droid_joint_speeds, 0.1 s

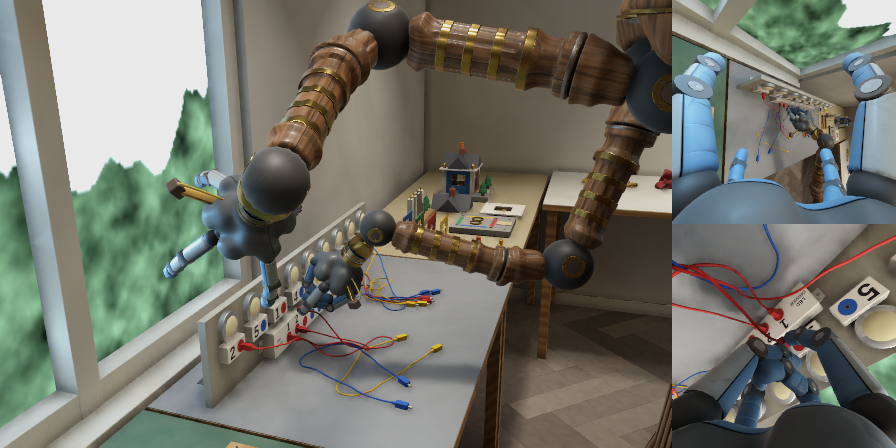R joints -56 22 42 90 -24 -67 13, 795 14 119, 64 1 -77, 77 1 64, 0, tips 0 18 151, 14 0 178, 0 -24 110, -13 0 177. L joints -5 103 112 104 -61 -114 57, 704 455 439, 61 -61 -51, 56 -13 82, 195, tips 0 110 179, 110 0 179, 0 -110 179, -110 0 179. Torso joints 424. Base. Camera 186 1275 747, 37 -88 -29, -93 -38 -3

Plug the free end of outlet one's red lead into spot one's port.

[0.09, -0.03, -0.04, -0.05, 0.11, 0.27, -0.19, 1.00, 0.000, 0.000, 0.000, 0.000, 0.000, 0.000, 0.000, 0.000, 0.000, 0.000, 0.000, 0.000, 0.00, 0.00, 0.00, 0.01, 0.00, 0.00, 0.00, 0.00, 0.000, 0.000, 0.000, 0.000, 0.000, 0.000, 0.000, 0.000, 0.000, 0.000, 0.000, 0.000, 0.000, 0.000, 0.000, 0.00]
